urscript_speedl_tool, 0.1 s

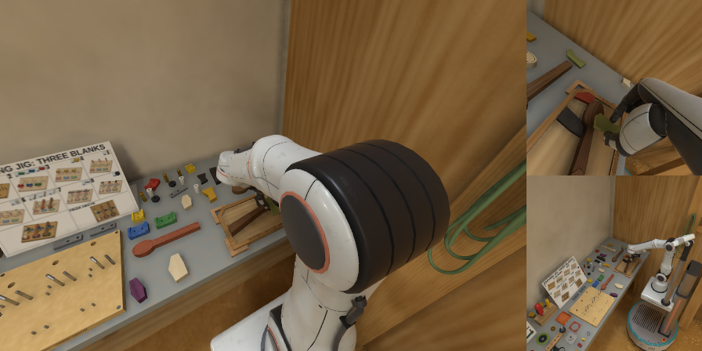R 33 598 521, 2 100 5, 88 -4 47, 9, tips 22 45 176, 22 88 177, 9 64 89, -14 60 80, -31 59 73. Base. Camera 672, 0 66 75, 100 0 0

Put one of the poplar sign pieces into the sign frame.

speedl(in_tool([-0.054, -0.031, 0.067, -0.01, 0.01, 0.17]), a=5)
rq_move(255)
set_thumb([0.000, 0.000, 0.000])
set_index([0.000, 0.000, 0.000])
set_middle([0.000, 0.000, 0.000])
set_ring([0.000, 0.000, 0.000])
set_little([0.000, 0.000, 0.000])
set_base([0.000, 0.000, 0.00])
